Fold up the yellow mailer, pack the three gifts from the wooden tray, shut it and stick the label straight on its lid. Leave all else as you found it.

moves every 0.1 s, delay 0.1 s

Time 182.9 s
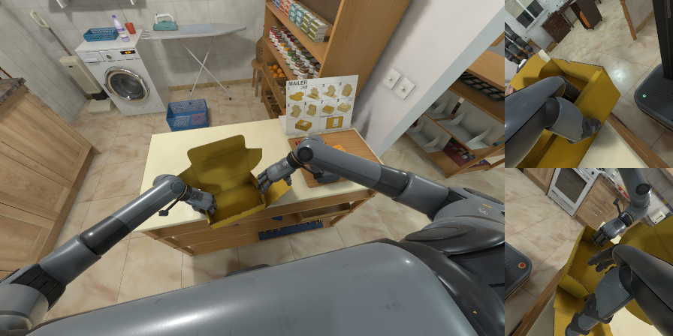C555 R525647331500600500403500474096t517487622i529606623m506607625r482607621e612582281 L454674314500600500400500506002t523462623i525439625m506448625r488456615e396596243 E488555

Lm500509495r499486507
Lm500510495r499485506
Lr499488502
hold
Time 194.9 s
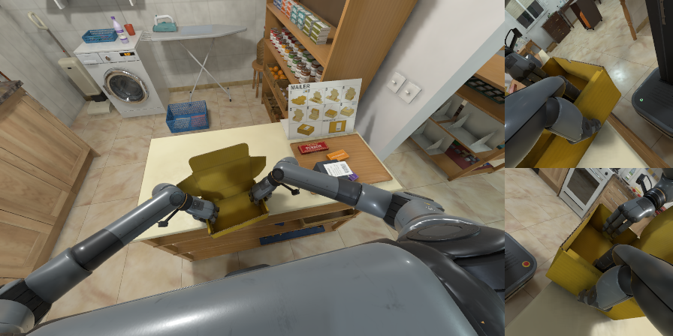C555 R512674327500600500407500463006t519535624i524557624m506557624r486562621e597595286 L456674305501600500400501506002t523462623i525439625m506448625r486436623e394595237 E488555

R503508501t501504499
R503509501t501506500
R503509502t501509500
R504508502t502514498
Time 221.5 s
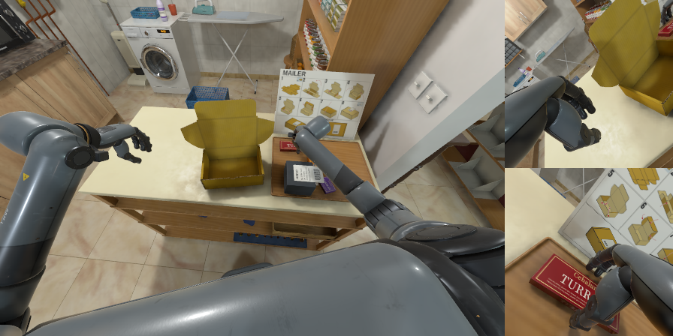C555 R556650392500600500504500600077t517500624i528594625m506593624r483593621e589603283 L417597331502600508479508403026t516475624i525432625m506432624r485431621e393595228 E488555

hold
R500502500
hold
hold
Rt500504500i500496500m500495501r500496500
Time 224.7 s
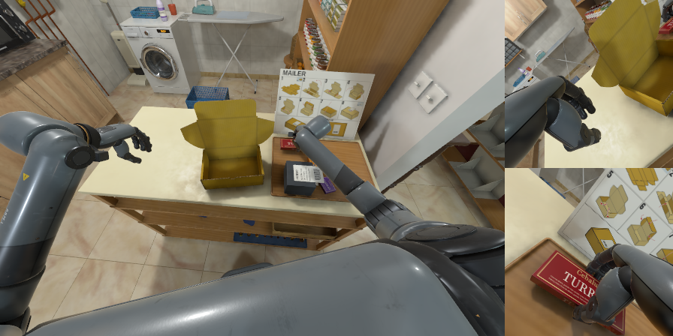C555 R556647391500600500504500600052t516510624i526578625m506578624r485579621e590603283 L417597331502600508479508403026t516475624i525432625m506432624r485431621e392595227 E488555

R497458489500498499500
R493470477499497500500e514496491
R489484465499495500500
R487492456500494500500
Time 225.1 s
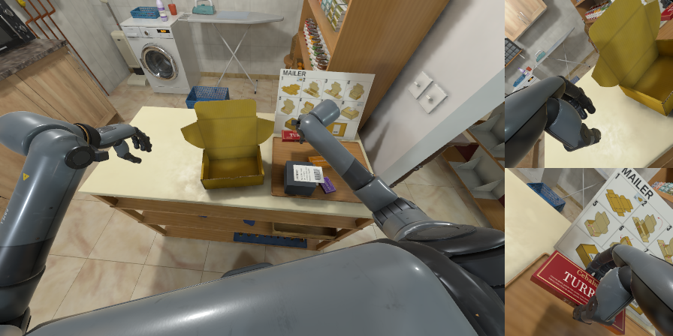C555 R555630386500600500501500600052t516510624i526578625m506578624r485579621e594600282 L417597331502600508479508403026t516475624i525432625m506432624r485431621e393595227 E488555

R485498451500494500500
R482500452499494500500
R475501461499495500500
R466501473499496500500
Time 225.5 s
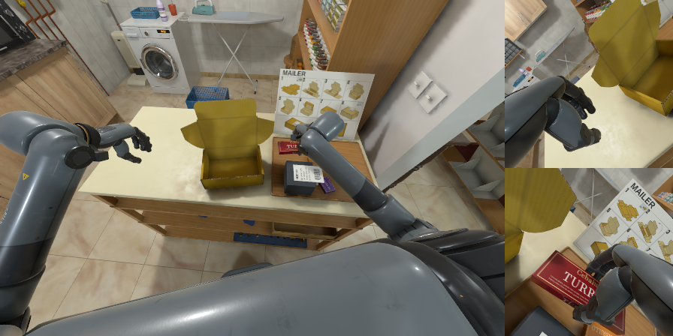C555 R548628366500600501492499600052t516510624i526578625m506578624r485579621e600602270 L417597331502600508479508403026t516475624i525432625m506432624r485431621e392595228 E488555

R458501484
R451500492
R447500496
R447500497
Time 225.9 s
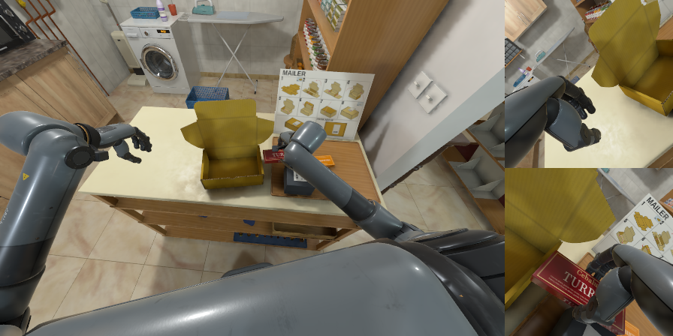C555 R531628358501600500489500599052t516510624i526578625m506578624r485579621e593606271 L417597331501600508479508403026t516475624i525432625m506432624r485431621e392595228 E488555

R447500497t505542489r500495500
R447499497e468504523
R448500497500499501500
R450502498
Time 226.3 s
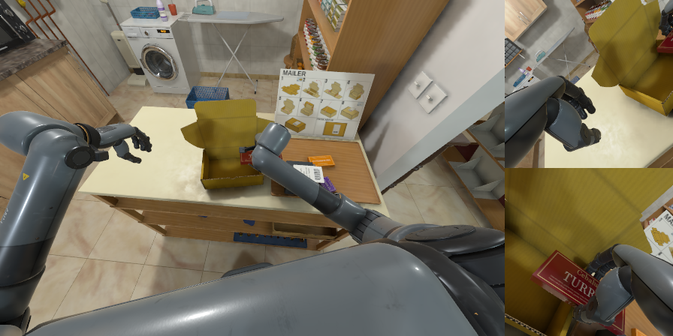C555 R507628356501600500489500599052t516510624i526578625m506578625r485579621e579609281 L417597331501600508479508403026t516475624i525432625m506432624r485431621e393595228 E488555

R454509498
R462519499
R472530500
R481538501
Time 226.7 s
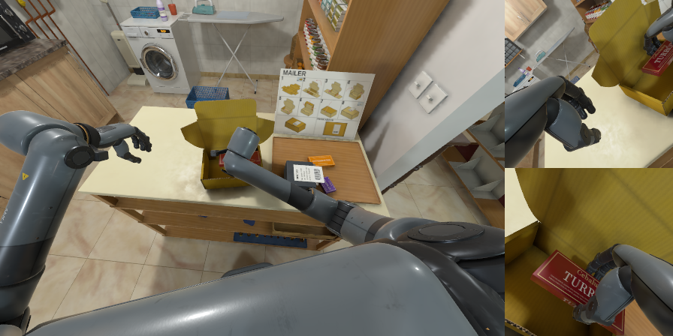C555 R487632355501600500488500599052t517510624i526578625m506578625r485579621e565610286 L417597331502600508479508403026t516475624i525432625m506432624r485431621e393594228 E488555

R489538501e495502497
R495532501e498501498
R498523501e499501497
R499517499e499502497
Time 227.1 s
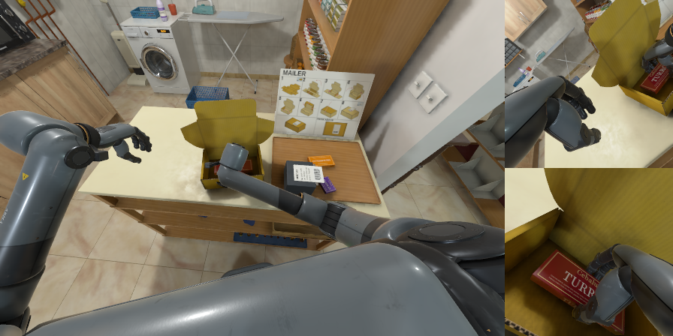C555 R481648356501600500488500599052t517510624i526578625m506578625r485579621e561611285 L417597331502600508479508403026t516475624i525432625m506432624r485431621e393594228 E488555

R500510499
R501504500
hold
hold
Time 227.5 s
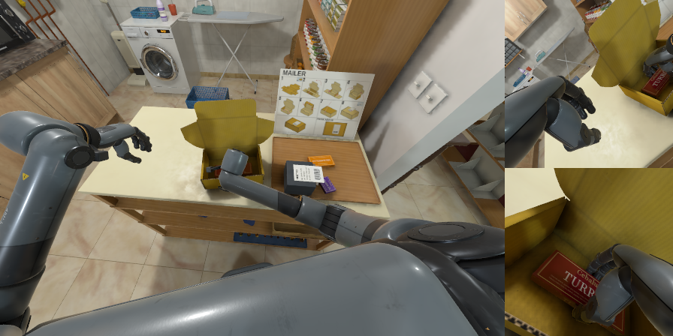C555 R481653356500600500488500599052t517510624i526578625m506578625r485579621e561611284 L417597331502600508479508403026t516475624i525432625m506432624r485431621e393595228 E488555

R501502500t503532494i499482497m500490498r500496499
Rt501511499i500494499m500496499r500499500
Rt500499500i500501500m500501500r500501500
Rt500499500i500501500r500502500
Rt500499500i500502500m500502500r500502500
Rt500499500i500502500m500503500r500503500
Rt500495500i501505500m500506500r500505500
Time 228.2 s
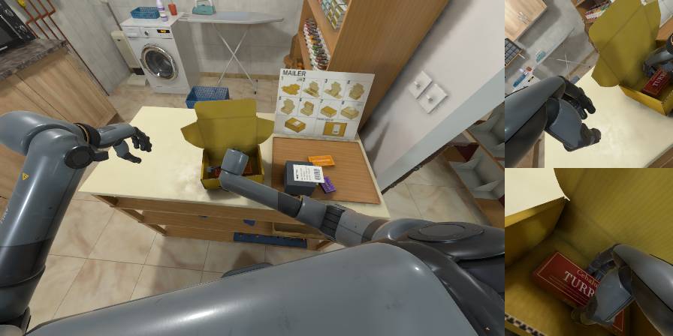C555 R481653356500600501488499599056t517507623i527580625m506580624r484580621e561611284 L417597331502600508479508403026t516475624i525432625m506432624r485431621e393595228 E488555

Rt500491500i501510500m500513500r499510500
Ri501508500m500513500r499508500
Rm500511500
Rt500501500m500508500r500501500
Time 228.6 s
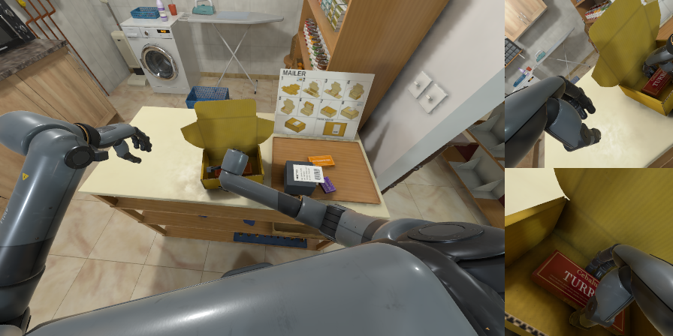C555 R481653356500600501488499599073t517500624i527589625m506590624r484589621e561611284 L417597331502600508479508403026t516475624i525432625m506432624r485431621e393595228 E488555

Rt500503500
Ri500499500m500501500
Rt500511501i500494500m500495500
Rt501520500i499490500m500491500
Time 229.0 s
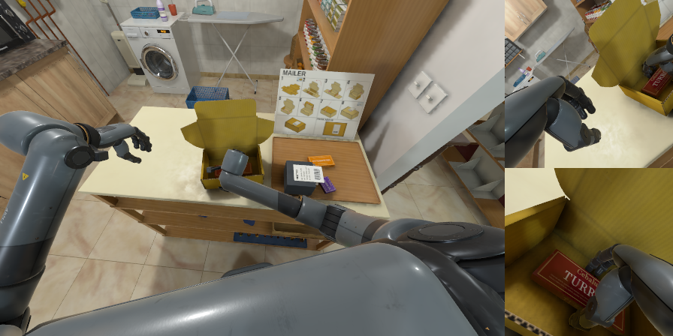C555 R481653356500600501488499599076t517501623i527589625m506596624r484590621e561611284 L417597331502600508479508403026t516475624i525432625m506432624r485431621e393595228 E488555

R500497500t501523500i499489500m500491500
R500479499t501513500i500497500m500497500r500501500
R500458499500501500500t500495500i501505500m500503500r500502500
R503450498t500487500i501508500m500506501r500503500
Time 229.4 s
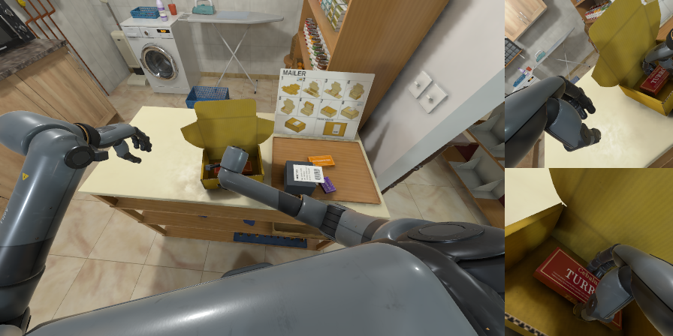C555 R481647355500600500488500599056t516514624i527585625m506588624r483591621e561611284 L417597331502600508479508403026t516475624i525432625m506432624r485431621e393595227 E488555

R508453496t500486500i501509500e503494509
R520466498t500491499i501505500m500503500
R533479501
R544491503
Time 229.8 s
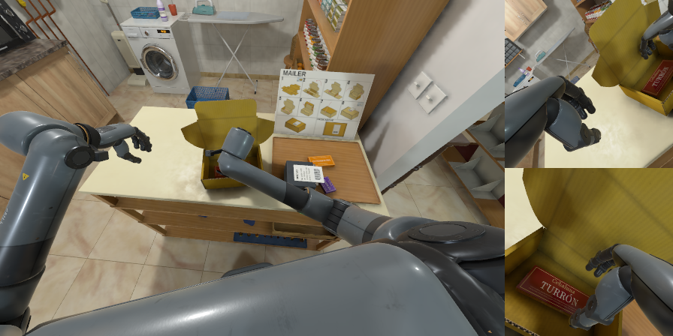C555 R487629355500600500489500599077t517500624i528593625m506593625r483593621e564610287 L417597331502600508479508403026t516475624i525432625m506432624r485431621e393595228 E488555

R551497503
R553500503
R553500503
R552499503500500499500e537493482
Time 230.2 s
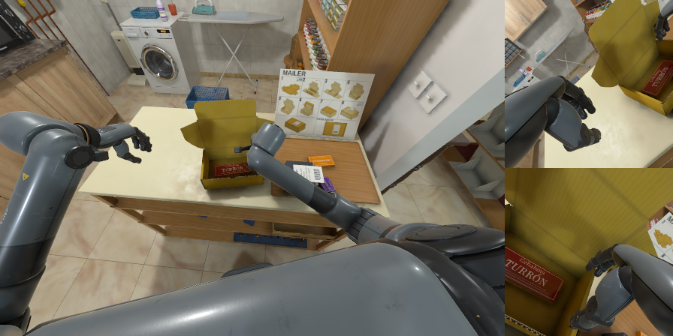C555 R509628356500600500489500599077t517500623i528593625m506594624r483593621e578610281 L417597331502600508479508403026t516475624i525432625m506432624r485431621e392595228 E488555

R552499503
R553500505
R553500506
R552500507
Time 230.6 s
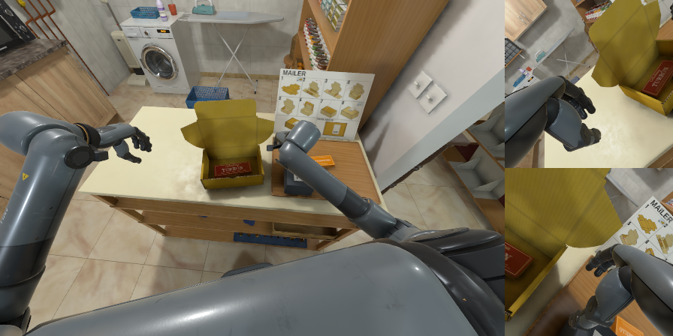C555 R532628359500600500489500599077t517500623i528593625m506594624r483593621e593606272 L417597331502600508479508403026t516475624i525432625m506432624r485431621e393595228 E488555

R551499508
R552499510
R552500510
R551500510501500500500e519485488
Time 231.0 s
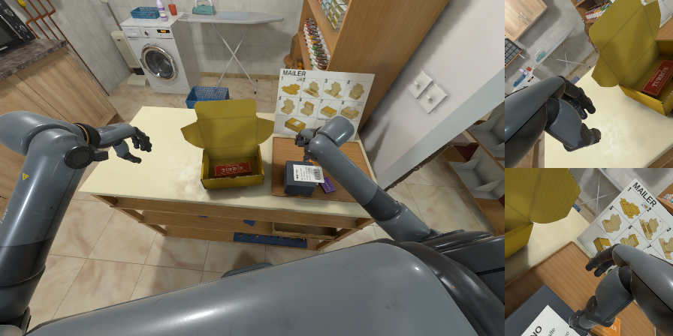C555 R555628363500600500489500599077t517500623i528593625m506594624r483593621e603601265 L417597331502600508479508403026t516475624i525432625m506432624r485431621e393595228 E488555

R550501510e517486489
R546506509
R539514507
R525528505
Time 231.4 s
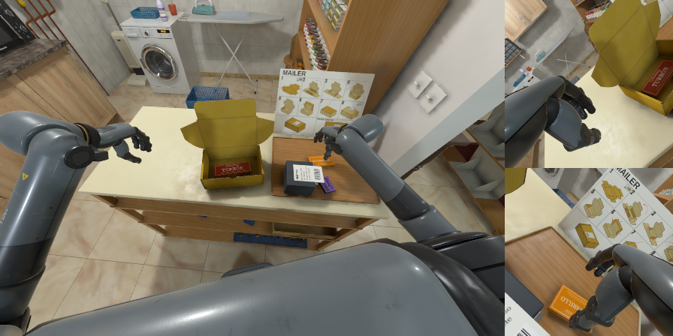C555 R576630367500600500488500599077t517500623i528593625m506594624r483593621e610596260 L417597331502600508479508403026t516475624i525432625m506432624r485431621e392595228 E488555

R512537502
R503526501
R500508500
hold
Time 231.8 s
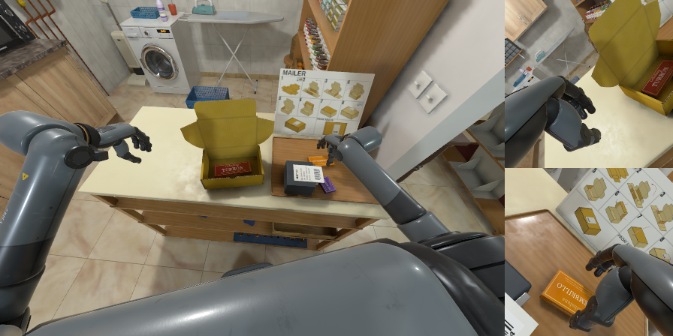C555 R581641368500600500489500599078t517500623i528593625m506594624r483593621e609597258 L417597331502600508479508403026t516475624i525432625m506432624r485431621e392595228 E488555

hold
hold
R500501500
R499506500
R499514500500501500500
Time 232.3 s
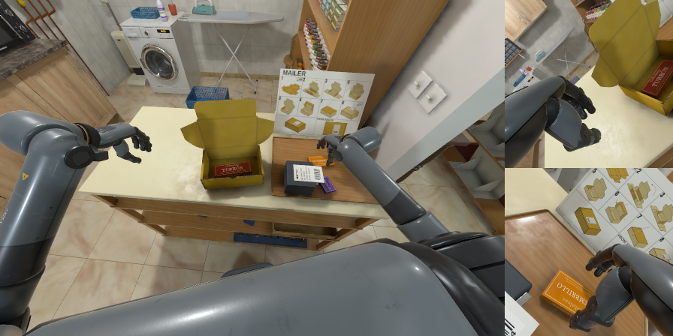C555 R581641368500600500489500599078t517500623i528593625m506594624r483593621e609597258 L417597331502600508479508403026t516475624i525432625m506432624r485431621e392594228 E488555

R499518500
R499518500
R499516500
R500514500
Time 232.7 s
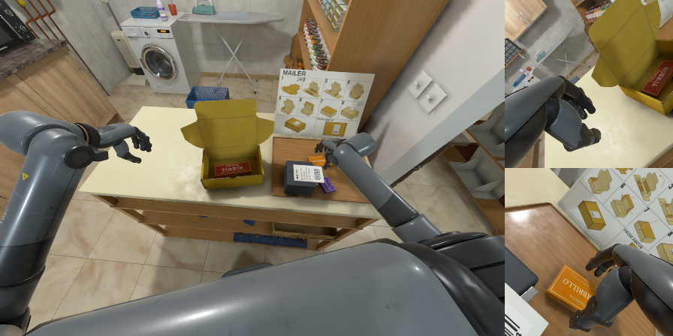C555 R581648368500600500489500599078t517500623i528593625m506594624r483593621e607599257 L417597331502600508479508403026t516475624i525432625m506432624r485431621e393594228 E488555

R500510500
hold
hold
hold
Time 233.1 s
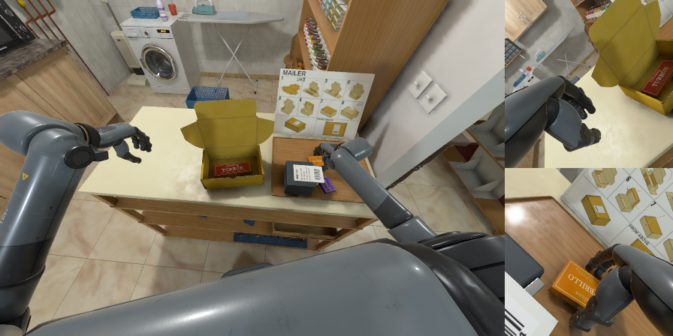C555 R581652368500600500489500599077t517500623i528593625m506594624r483593621e606601257 L417597331502600508479508403026t516475624i525432625m506432624r485431621e393594228 E488555

Rt500506500i500496500m500495500r500495500
hold
Rt500506500i500496500m500495500r500495500
Rt500506500i500496500m500495500r500495500
Rt500506500i500496500m500495500r500495500
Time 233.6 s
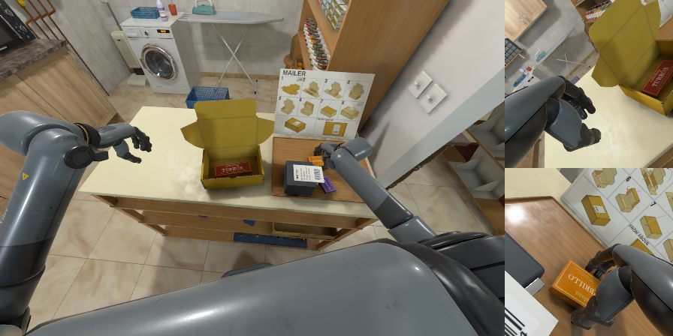C555 R581652368500600500489500599067t517505623i527589625m506588624r484588621e606601257 L417597331502600508479508403026t516475624i525432625m506432624r485431621e393594228 E488555

Rt500506500i500496500m500495500r500495500
Rt500506500i500496500m500495500r500495500
Ri500495500m500495500r500495500
Rt500500501i500495500m500495500r500495500
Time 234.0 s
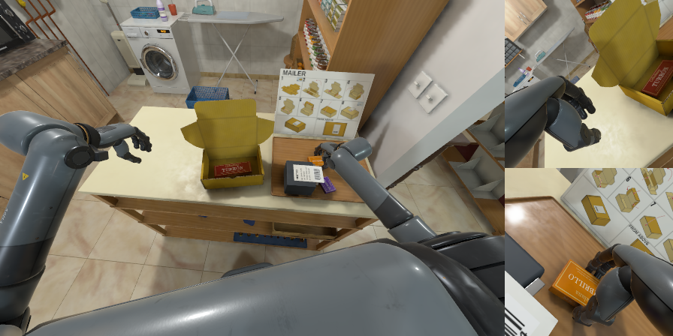C555 R581652368500600500489500599057t516510623i527584625m506582624r484582621e606601257 L417597331502600508479508403026t516475624i525432625m506432624r485431621e393595228 E488555

Ri500495500m500501500r500501500
Ri500495500
R500501499t501507500i500497500m500498500r500499500
Rt502523497i499489499m500492499r500497500
Rt503537492i499481497m500488498r500495499
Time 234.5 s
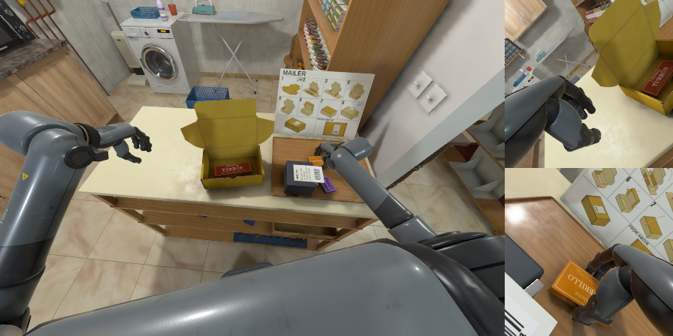C555 R581652368500600500489500599055t516509624i527580625m506581625r484581621e606601257 L417597331502600508479508403026t516475624i525432625m506432624r485431621e393595228 E488555

Rt503540490i498479495m500489497r500494499
Rt503541489i498476495m500486497
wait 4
R501499501
R501497501
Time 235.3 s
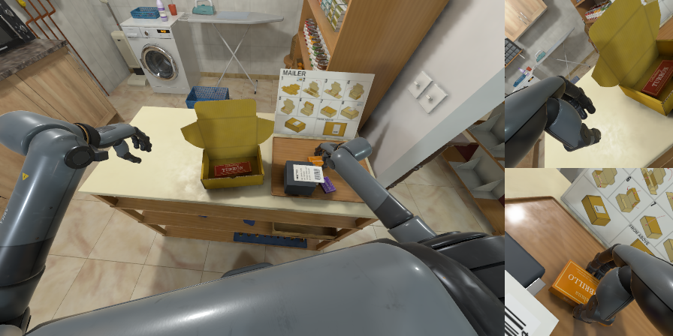C555 R581652368500600500490500599052t516511624i526579625m506580624r484580621e606601257 L417597331502600508479508403026t516475624i525432625m506432624r485431621e393595228 E488555

R500488500
R499474499
R498463499
R498455499
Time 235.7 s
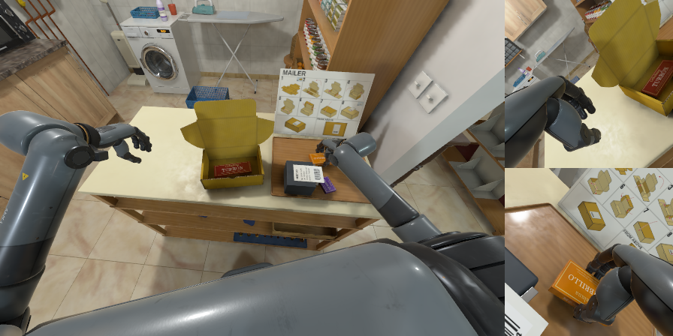C555 R581645368500600500490500599052t516511624i526579625m506580624r484580621e607599257 L417597331502600508479508403026t516475624i525432625m506432624r485431621e392594228 E488555

R491458498
R480468496
R468480493
R457491490
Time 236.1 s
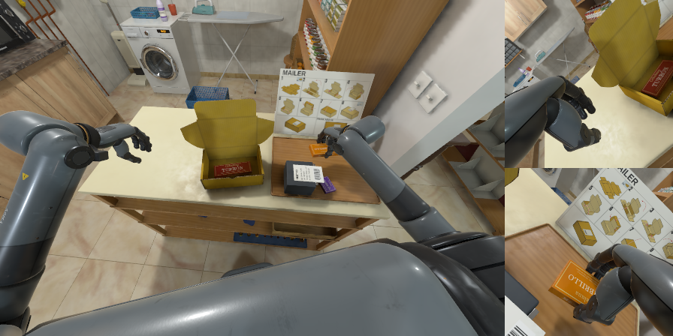C555 R575629367500600501490500599052t516511624i526579625m506580624r484580621e610596259 L417597331501600508479508403026t516475624i525432625m506432624r485431621e392594228 E488555

R451498488499499500500
R449499488
R449500489
R449500490
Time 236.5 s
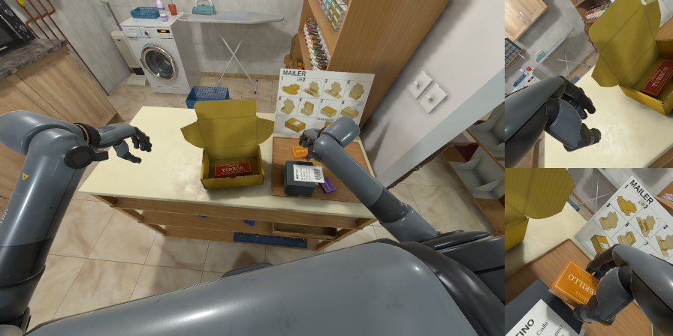C555 R553628361500600500489500599052t516511624i526579625m506580624r484580621e605600263 L417597331501600508479508403026t516475624i525432625m506432624r485431621e392594228 E488555

R449500491
R449500493t505540489
R448500496
R448500497
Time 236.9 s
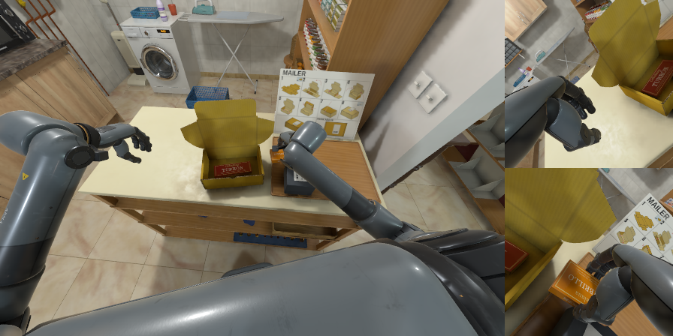C555 R531628358500600500489500599052t516511624i526579625m506580624r484580621e595606270 L417597331501600508479508403026t516475624i525432625m506432624r485431621e392594228 E488555

R448500498e470506523
R449500498e469504523
R449500498e466503521
R448500497e464502519
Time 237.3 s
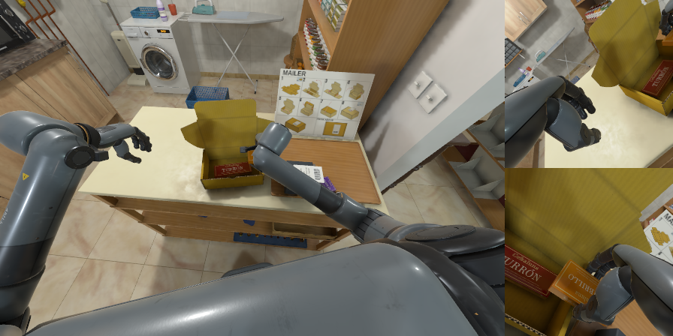C555 R508628356501600500489500599052t517512624i527579625m506580624r484580621e581609280 L417597331501600508479508403026t516475624i525432625m506432624r485431621e392594228 E488555

R451504498
R457511499
R465521500
R475531501500500501500
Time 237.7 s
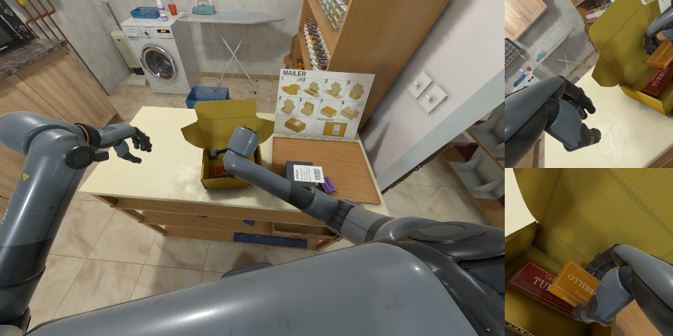C555 R487632355501600500489500599052t517512624i527579625m506580624r484580621e566609286 L417597331502600508479508403026t516475624i525432625m506432624r485431621e393595228 E488555

R485533501
R492529501
R496522500
R499516500
